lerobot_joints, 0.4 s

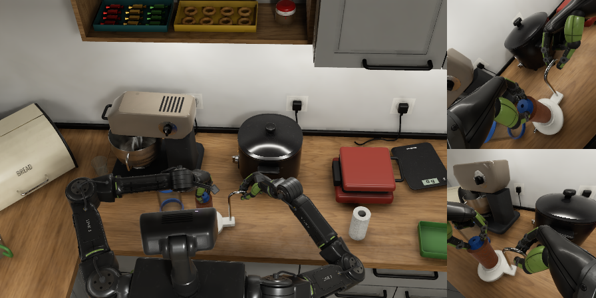R joints 44 44 -37 107 -112 61 -132, 520 -111 173, -8 64 -76, 99 13 0, 10, tips 15 34 124, 23 59 126, 6 59 125, -10 40 66, -21 39 60. L joints 94 29 -92 108 59 -72 68, 503 25 182, 0 -1 -100, -96 28 0, 26, tips 15 -26 124, 24 -65 125, 6 -69 126, -10 -42 56, -22 -41 51. Torso joints 468. Camera -603 -194 1637, 67 9 -74, 8 -100 -4
{"right_j1.pos": 44.0, "right_j2.pos": 43.5, "right_j3.pos": -36.8, "right_j4.pos": 106.8, "right_j5.pos": -112.1, "right_j6.pos": 61.2, "right_j7.pos": -132.0, "right_grip.pos": 10, "right_thumb_x.pos": 15.3, "right_thumb_y.pos": 34.2, "right_thumb_z.pos": 124.4, "right_index_x.pos": 23.3, "right_index_y.pos": 59.2, "right_index_z.pos": 125.6, "right_middle_x.pos": 6.3, "right_middle_y.pos": 59.1, "right_middle_z.pos": 125.1, "right_ring_x.pos": -9.7, "right_ring_y.pos": 40.0, "right_ring_z.pos": 66.1, "right_little_x.pos": -21.2, "right_little_y.pos": 39.1, "right_little_z.pos": 59.6, "left_j1.pos": 93.7, "left_j2.pos": 28.8, "left_j3.pos": -92.1, "left_j4.pos": 107.7, "left_j5.pos": 58.9, "left_j6.pos": -72.3, "left_j7.pos": 68.5, "left_grip.pos": 27, "left_thumb_x.pos": 15.0, "left_thumb_y.pos": -26.3, "left_thumb_z.pos": 124.1, "left_index_x.pos": 24.0, "left_index_y.pos": -65.0, "left_index_z.pos": 124.6, "left_middle_x.pos": 6.1, "left_middle_y.pos": -68.9, "left_middle_z.pos": 125.9, "left_ring_x.pos": -9.9, "left_ring_y.pos": -41.9, "left_ring_z.pos": 56.3, "left_little_x.pos": -21.7, "left_little_y.pos": -41.4, "left_little_z.pos": 50.9, "t1.pos": 467.7}

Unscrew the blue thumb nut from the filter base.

{"right_j1.pos": 44.0, "right_j2.pos": 43.5, "right_j3.pos": -36.7, "right_j4.pos": 106.8, "right_j5.pos": -112.1, "right_j6.pos": 61.3, "right_j7.pos": -132.0, "right_grip.pos": 10, "right_thumb_x.pos": 15.4, "right_thumb_y.pos": 34.0, "right_thumb_z.pos": 124.5, "right_index_x.pos": 23.3, "right_index_y.pos": 59.7, "right_index_z.pos": 125.5, "right_middle_x.pos": 6.3, "right_middle_y.pos": 58.3, "right_middle_z.pos": 125.1, "right_ring_x.pos": -9.8, "right_ring_y.pos": 39.9, "right_ring_z.pos": 66.0, "right_little_x.pos": -21.0, "right_little_y.pos": 39.0, "right_little_z.pos": 59.6, "left_j1.pos": 96.0, "left_j2.pos": 12.1, "left_j3.pos": -94.8, "left_j4.pos": 95.9, "left_j5.pos": 62.6, "left_j6.pos": -103.2, "left_j7.pos": 115.3, "left_grip.pos": 11, "left_thumb_x.pos": 17.2, "left_thumb_y.pos": -47.2, "left_thumb_z.pos": 118.0, "left_index_x.pos": 22.6, "left_index_y.pos": -56.2, "left_index_z.pos": 121.7, "left_middle_x.pos": 5.8, "left_middle_y.pos": -52.8, "left_middle_z.pos": 119.9, "left_ring_x.pos": -10.2, "left_ring_y.pos": -42.4, "left_ring_z.pos": 55.9, "left_little_x.pos": -21.0, "left_little_y.pos": -40.5, "left_little_z.pos": 51.5, "t1.pos": 467.5}
